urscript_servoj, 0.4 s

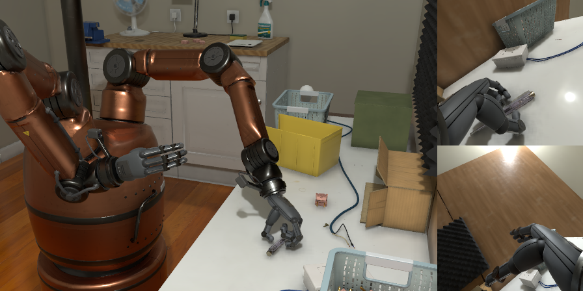R joints 66 38 16 143 -68 -95 56, 388 -278 257, 69 71 16, 65 -70 31, 81, tips 13 -10 103, 18 89 104, 3 90 105, -11 90 102. L joints -8 80 18 71 75 -10 -83, 591 -165 7, -10 -41 -91, -97 25 -1, 18, tips 13 -17 90, 14 -59 91, 5 -36 62, -8 -34 55. Torso joints 40. Camera 764 -1053 585, -32 88 -35, 94 34 0
servoj([1.1455, 0.6658, 0.2863, 2.4958, -1.1874, -1.6567, 0.9820]) # right
rq_move(0) # right
set_thumb([0.013, -0.010, 0.103]) # right
set_index([0.018, 0.089, 0.104]) # right
set_middle([0.003, 0.090, 0.105]) # right
set_ring([-0.011, 0.090, 0.102]) # right
servoj([-0.1392, 1.3936, 0.3185, 1.2337, 1.3095, -0.1724, -1.4565]) # left
rq_move(197) # left
set_thumb([0.013, -0.017, 0.090]) # left
set_index([0.014, -0.059, 0.091]) # left
set_middle([0.005, -0.036, 0.062]) # left
set_ring([-0.008, -0.034, 0.055]) # left
set_torso([0.040])

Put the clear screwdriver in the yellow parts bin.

servoj([1.1452, 0.6661, 0.2866, 2.4948, -1.1869, -1.6562, 0.9827]) # right
servoj([-0.1298, 1.4189, 0.3278, 1.2157, 1.2674, -0.1752, -1.4323]) # left
rq_move(193) # left
set_thumb([0.014, -0.017, 0.091]) # left
set_index([0.014, -0.061, 0.092]) # left
set_ring([-0.008, -0.034, 0.056]) # left
